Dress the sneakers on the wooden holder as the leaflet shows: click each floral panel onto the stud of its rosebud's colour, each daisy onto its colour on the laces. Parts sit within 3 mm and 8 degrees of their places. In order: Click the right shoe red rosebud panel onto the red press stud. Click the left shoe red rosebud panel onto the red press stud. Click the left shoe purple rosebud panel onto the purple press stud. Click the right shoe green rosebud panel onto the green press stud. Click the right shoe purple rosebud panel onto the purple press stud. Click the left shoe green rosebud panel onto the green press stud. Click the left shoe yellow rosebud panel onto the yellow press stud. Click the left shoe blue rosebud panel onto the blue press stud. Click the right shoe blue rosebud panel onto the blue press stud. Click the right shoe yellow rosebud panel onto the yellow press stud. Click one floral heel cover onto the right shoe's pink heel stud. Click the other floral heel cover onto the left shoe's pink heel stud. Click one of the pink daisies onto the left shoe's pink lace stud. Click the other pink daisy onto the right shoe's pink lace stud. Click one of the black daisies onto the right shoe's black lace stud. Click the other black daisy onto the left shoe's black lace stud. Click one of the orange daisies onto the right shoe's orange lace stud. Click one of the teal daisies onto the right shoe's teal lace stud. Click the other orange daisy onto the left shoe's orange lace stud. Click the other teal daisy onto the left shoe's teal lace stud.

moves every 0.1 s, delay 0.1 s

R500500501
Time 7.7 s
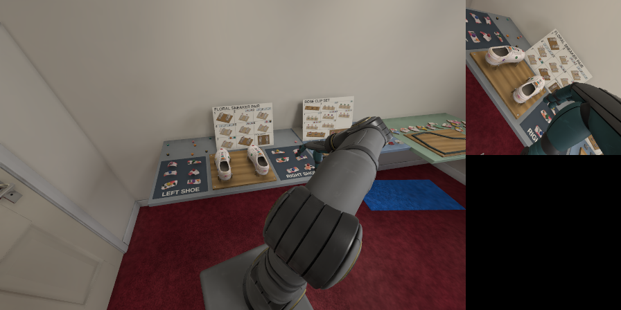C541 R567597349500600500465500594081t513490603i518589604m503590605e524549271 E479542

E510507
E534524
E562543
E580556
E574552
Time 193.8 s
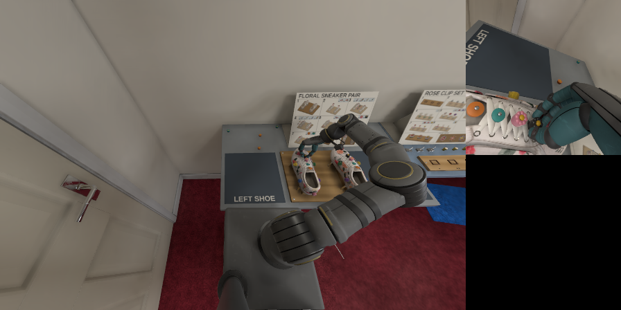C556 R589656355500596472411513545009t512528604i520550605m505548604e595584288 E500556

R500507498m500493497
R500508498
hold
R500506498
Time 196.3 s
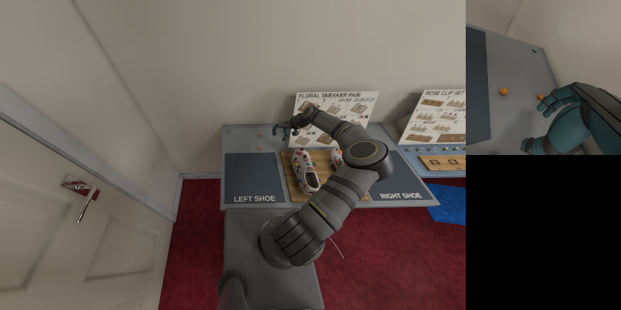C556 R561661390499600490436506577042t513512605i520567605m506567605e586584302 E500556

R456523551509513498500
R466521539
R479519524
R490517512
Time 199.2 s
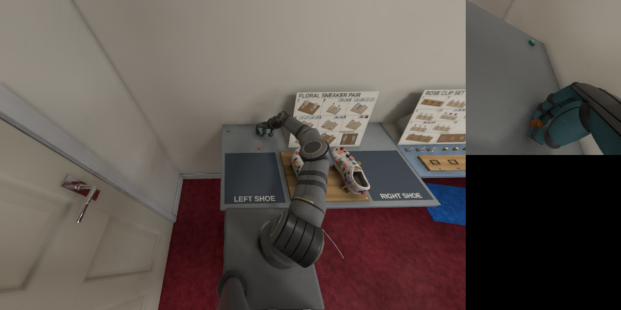C556 R543681411499600500429500571010t513528604i521550605m506552605e570606321 E500556

R515468489
R528464480e528471479
R543464470499503499500e535466469
R554466462498506499500t501510497i498495499m499495498
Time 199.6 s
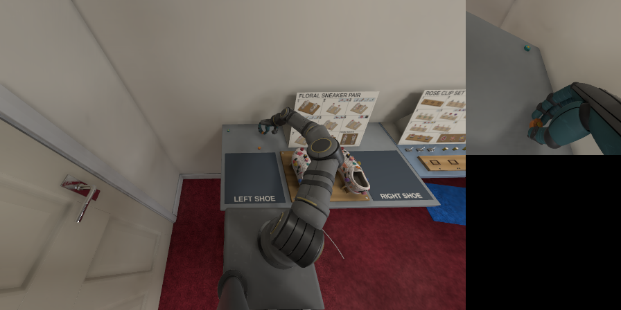C556 R549671406500600500429500571010t513528605i521549605m506552606e578597315 E500556

R561469457496512498500
R564471455494516498500
R565473454493520497500
R565474454492523497500
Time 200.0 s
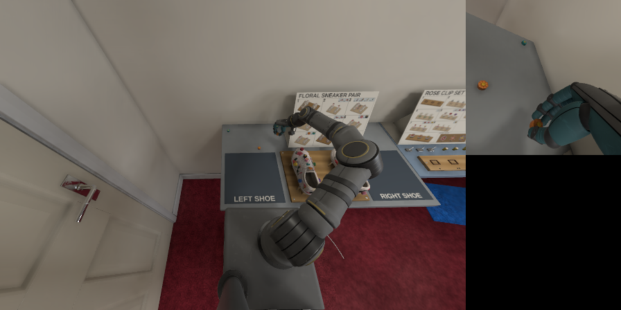C556 R569660392502600496440504580010t513528605i520550606m505551605e587583300 E500556

R565474455492525496500
R566475455491527496500
R566475455491527496500
R566476455491527496500
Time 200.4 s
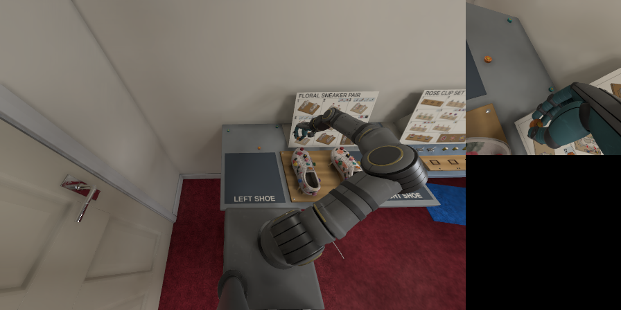C556 R588653379504599488462513592010t513528605i520550606m505551605e587573290 E500556

R566476455492525496500
R566476455493523496500e497486478
R566477454493521497500
R566478454494518498500
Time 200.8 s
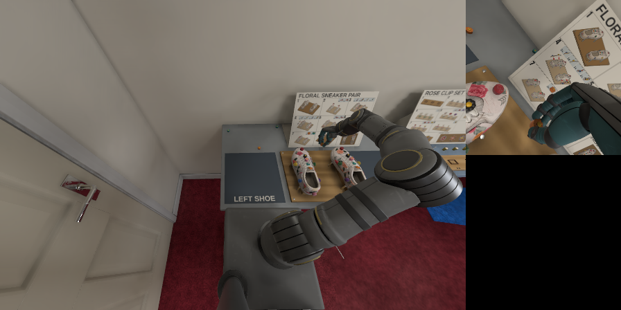C556 R614643361502597477495523597010t513528605i520550606m505551605e585565280 E500556

R566481455495513498500
R562485457
R550496464
R534507474
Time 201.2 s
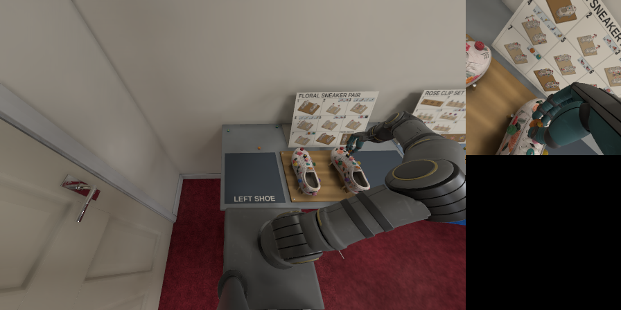C556 R635637346500596472509528596010t513528605i520550606m505551605e588566275 E500556

R519516485
R509519493
R503514497
hold
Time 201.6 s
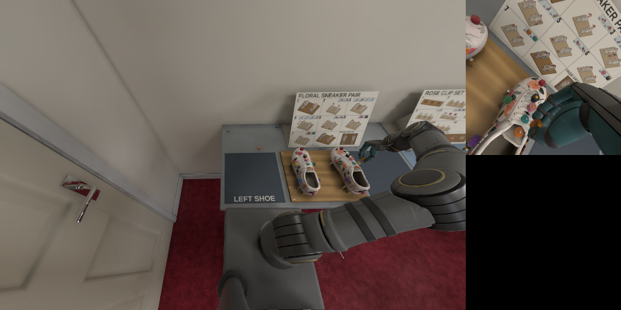C556 R642642340501596472509528596010t513528605i520550606m505551605e591569273 E500556

hold
hold
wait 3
R499499502
hold
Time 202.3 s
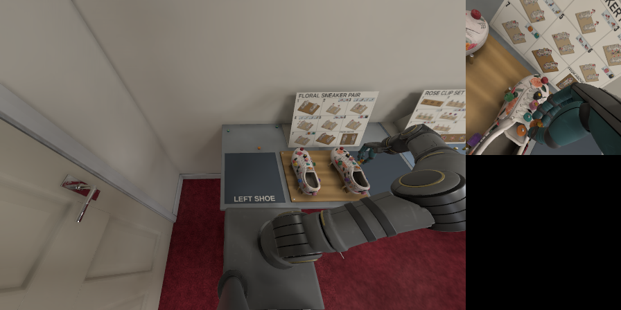C556 R642643340501596472509528596010t513528605i520550606m505551605e591569273 E500556

hold
hold
hold
R499508497500503500500
R498515494501504499500
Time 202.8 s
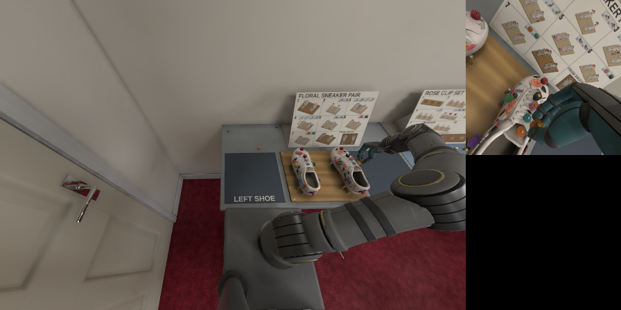C556 R642644340501596472509528595010t513528605i520550606m505551605e591569273 E500556

R498518493501504499500
R498514495t500509498m500495497
R499509498
R500507499
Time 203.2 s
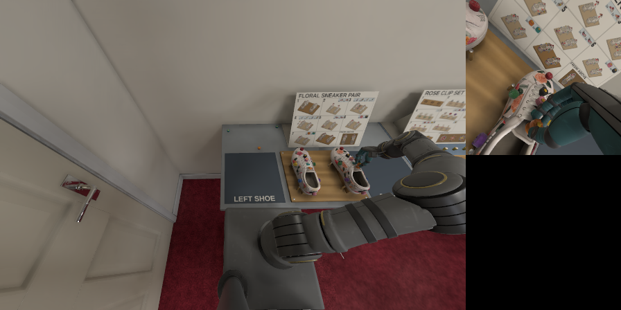C556 R641649338500596473513527595010t512527605i520549606m505551605e591569272 E500556

R500505499
R500504499
hold
hold
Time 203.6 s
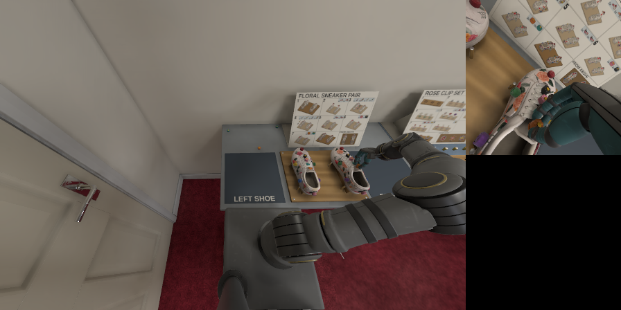C556 R642650338501596473513527595010t512528605i520549606m505551604e591569272 E500556

R500504499t502512496i499494498m500495498
R500505499t503518493i499491496m500492496
R500506499t503522492i498489496m500490496
R500507499t503521492
R500508498
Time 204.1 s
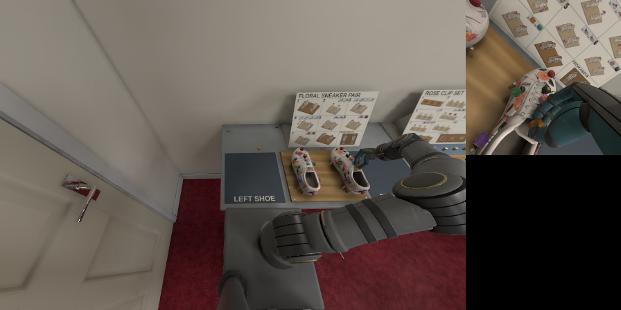C556 R642650338501596473513527595008t513528605i520548605m505550604e591570272 E500556

R500509498
R500508498499501501500
hold
R500504499
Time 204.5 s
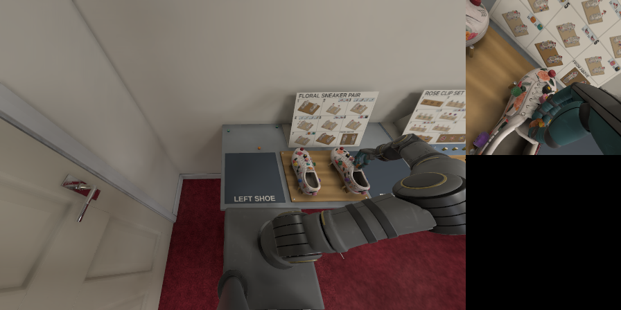C556 R642651338500596473514527595008t513528605i520548605m506550604e592570273 E500556

R500501500
R500498501
R500497501
R500497501
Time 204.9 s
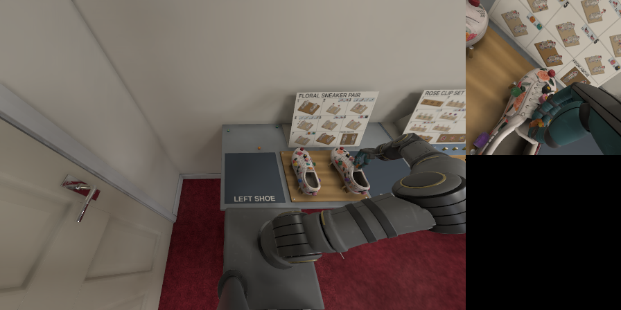C556 R642650338500596472514528595009t513528605i520548605m506551604e591570273 E500556

hold
hold
R499497501t502516494i499492497m499492497
R499494502t500506498i499497499m500497499
R498483505t500499500i500501500m500501500
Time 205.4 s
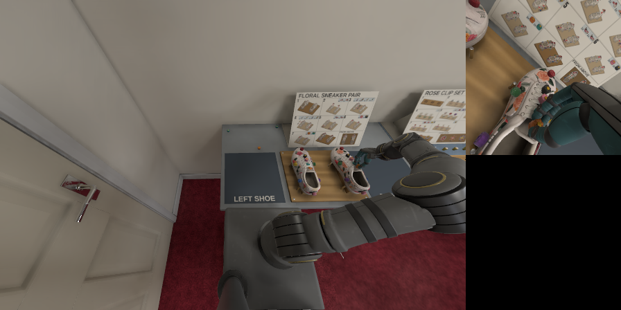C556 R641650338500596472514528595009t513528605i521548606m505551605e591569272 E500556

R495470509t500498500i499501500e494492499
R485456513t500498500i500502500m500501499
R472452516t500494500i500508500m500507500
R453455517t500489500i500513500m500512500
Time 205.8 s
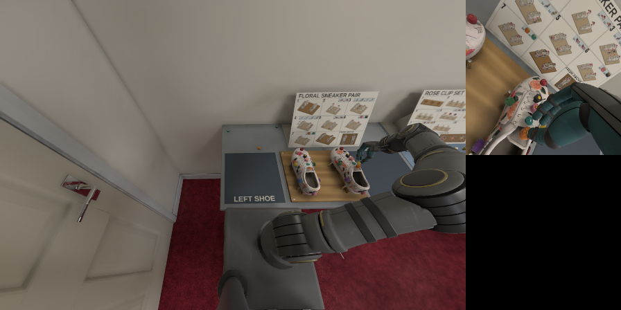C556 R638638342500596472514527595014t513526605i520551606m506553605e587565273 E500556

R437463517t500486500i500516500m500515501
R426475517500500500500m500510501
R421486520i500506500m500505500
R421498525502502499500
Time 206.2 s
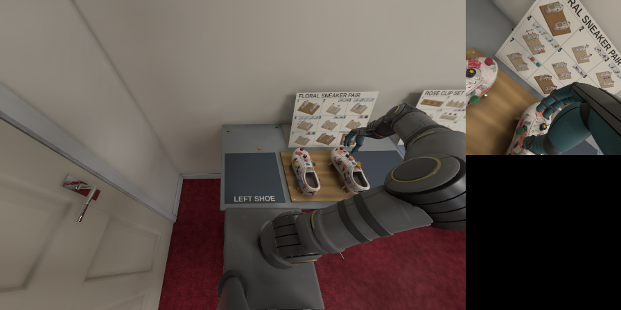C556 R618628347500596473514527595040t512514605i520566606m506567606e577556272 E500556

R424507530503504499500
R430515537505507498500
R436520543506508498500
R446525549507508497500
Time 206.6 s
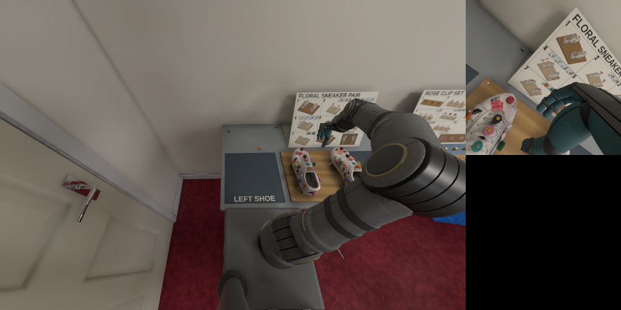C556 R591631359501597477521522595042t512512605i520566606m506567605e563550277 E500556

R455528552508508497500
R464531556508509496500e500517543
R470534559508510496500
R476537563508510496500
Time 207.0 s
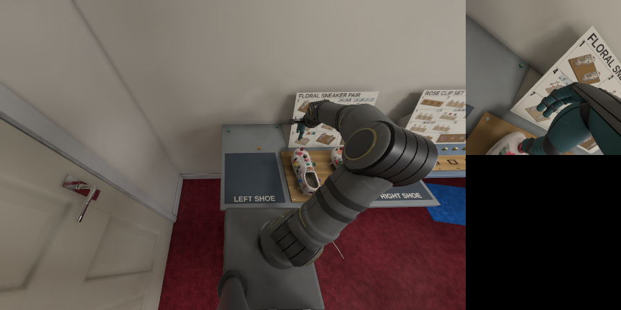C556 R577641378503599485531514594042t512512605i520566606m506567605e562554291 E500556

R481540567509510496500
R486541570509510495500
R490543571509509495500
R495542569508508495500
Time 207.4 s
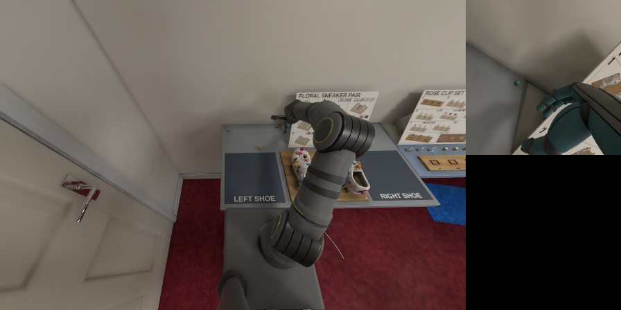C556 R571655401506600493542504590042t512512605i520566606m506567605e557568311 E500556

R498542566507507496500
R502537556
R505531544503503498500
R508523530
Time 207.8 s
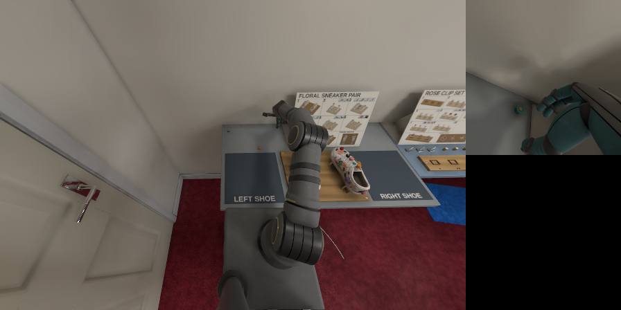C556 R570668420509600498548498588042t512512605i520566606m506567605e553592324 E500556

R509517520
hold
R505505505
R502501501501500500500
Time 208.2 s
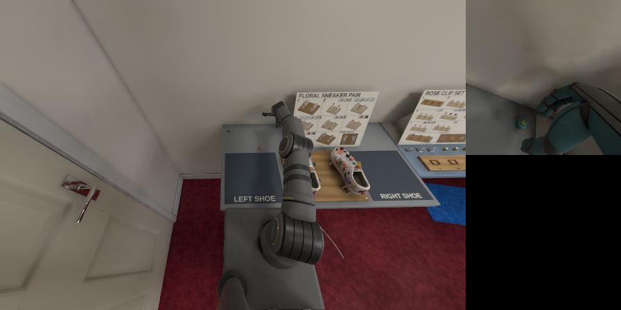C556 R572672426510600498548497588042t512512605i520566606m506567605e552604327 E500556

hold
hold
hold
hold
hold
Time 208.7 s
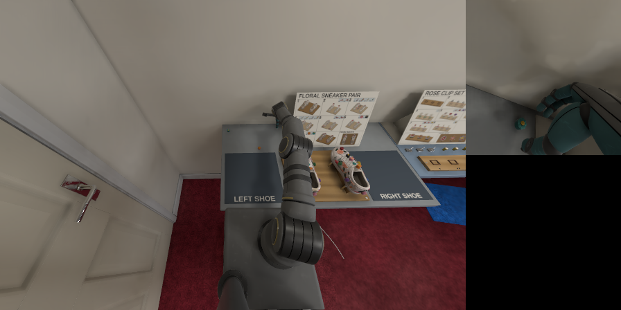C556 R572672426509600499548496587042t512512605i520566606m506567605e552604327 E500556

R501500499
hold
R502499499
hold
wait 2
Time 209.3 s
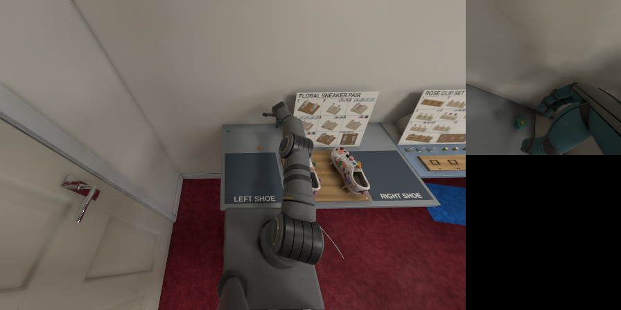C556 R573672426509600499548496587042t512512605i520566606m506567605e553604327 E500556

R498506500
R497512501
R496519501
R496521501
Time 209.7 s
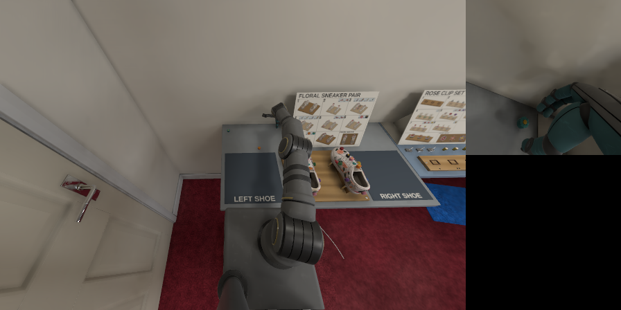C556 R572675426509600499548496587042t512512605i520566606m506567605e552607327 E500556

R498519500
R499515500
hold
hold
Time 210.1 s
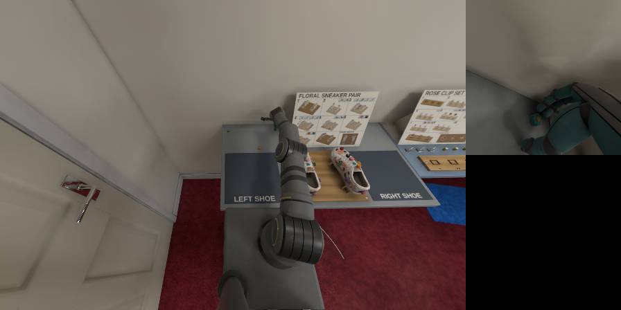C556 R571681426509600499548496587043t512512605i520566606m506567605e551612327 E500556

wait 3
Rt500506500i500495500m500495500
hold
Ri500494500
R501501500t501505500i500494500m500495500
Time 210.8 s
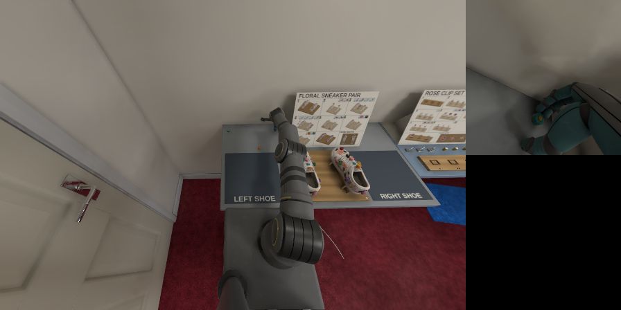C556 R571681426509600499548496587035t512515605i520562606m506563605e551612327 E500556

Rt501505500i500494500m500495500
Rt501505500i500494500
Rt500505499i500494499m500495500
Rt500506499i500494499m500495500
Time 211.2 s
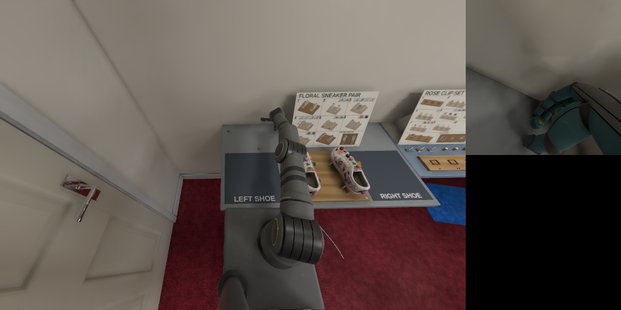C556 R571681426509600499548496587027t512518605i520556606m506558605e551612327 E500556

Rt500506500i500494500
Rm500495500
Rt501504500i500496500m500495500
Rt501506500i500494500m500495500
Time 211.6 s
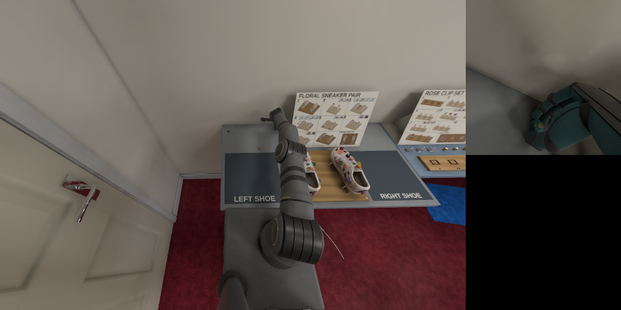C556 R571681426509600499548496587017t512522605i520550606m506553605e551612327 E500556

Rt500507500i500494500m500495500
Rt500502500i500495500m500497500
Rt501505499i499499499m500499499
Rt501509497i499498498m499497498
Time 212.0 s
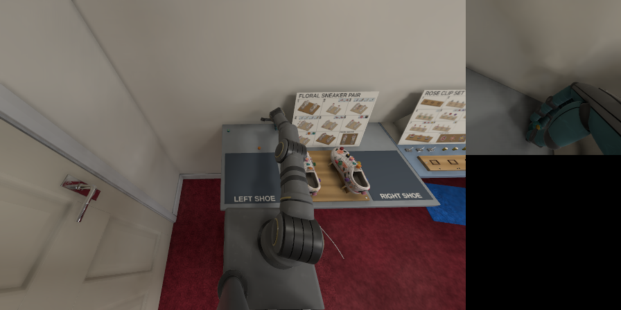C556 R571681426509600499548496587011t512523605i521545606m506549606e551612327 E500556

Rt501514496i498496498m499495498
Rm499495498
Ri499494498m500494497
hold
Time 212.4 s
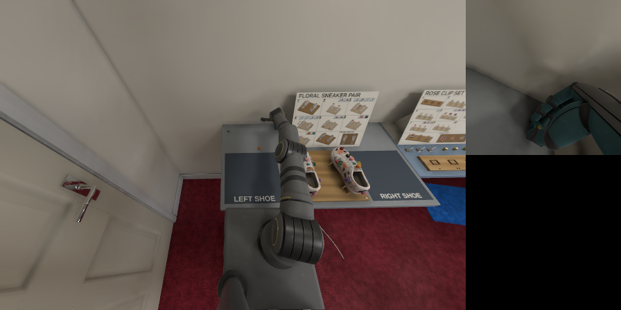C556 R571681426509600499548496587010t512525605i520546606m505549605e551612327 E500556

hold
Rm500494498
hold
hold
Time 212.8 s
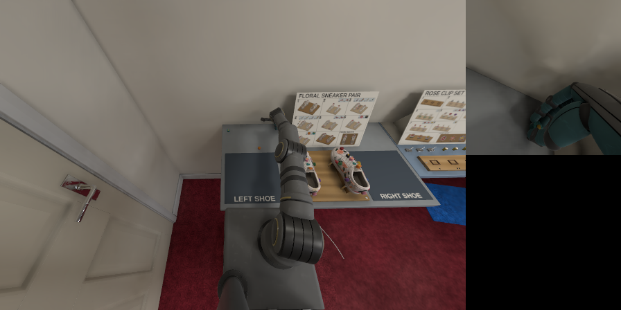C556 R571681426509600499548496587009t512525605i520545605m505549605e551612327 E500556

hold
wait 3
R499496498
R498490494
R497480486t501509498i499497499m499495498
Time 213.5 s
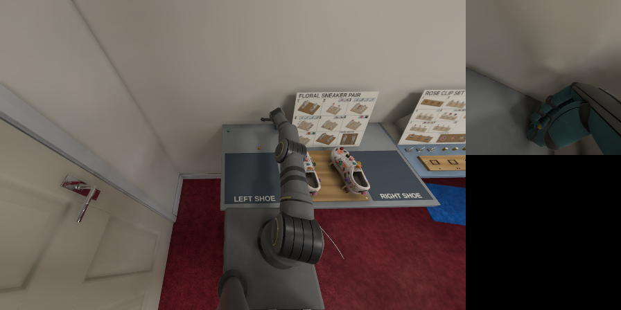C556 R571681426509600499548496587009t512525605i520545605m506549606e551609327 E500556

R498472475t501507498e508437490
R499465462499501500500t501508498
R500461450t501509498
R501457439498503500500t501510497
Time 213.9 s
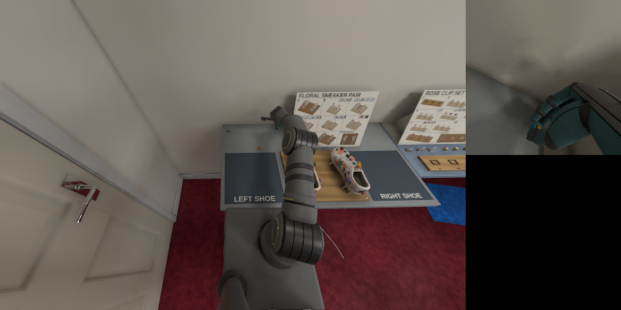C556 R570673419510600499548496587010t512525605i520545605m505549605e553592324 E500556

R502455431498504499500i499496498m500494497
R504454427498504499500
R505455425497504499500
R508456425497505499500
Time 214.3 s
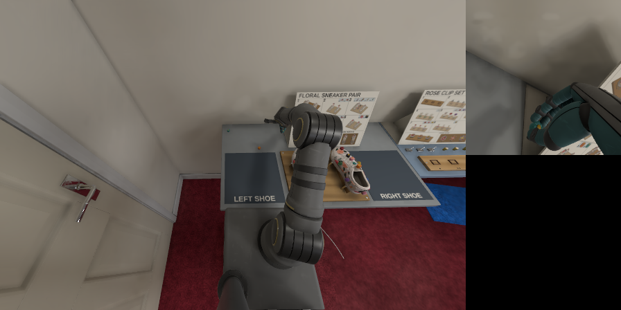C556 R571656394511599498552496586009t513525604i520545605m505549605e549561306 E500556

R510457425497505499500
R514457426497505499500
R519459429497505499500
R526464441497504499500
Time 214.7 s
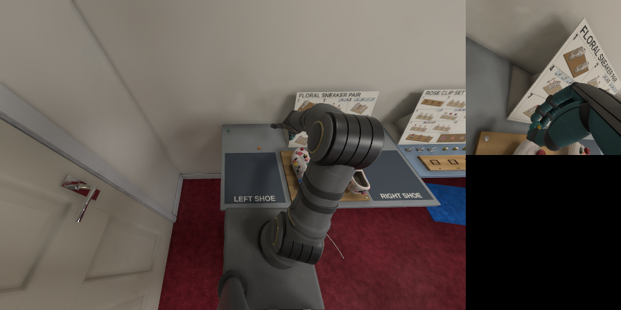C556 R575642369511599496556497583009t513525604i520545605m505549605e545548283 E500556

R531471459497504499500
R532483487
R530495513498503500500
R524508542498503500500
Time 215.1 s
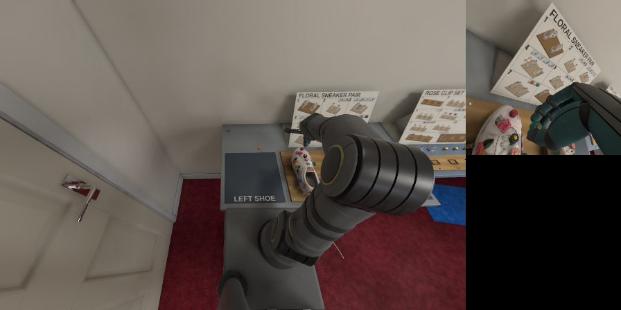C556 R584633357512599493560498580009t513525604i520545605m505549605e545545276 E500556

R519516561t500507498i499498499m500496498
R512520571499502499500t500508498e523528563
R506520569t500509498
R503517558t500510498i499497500m500495498
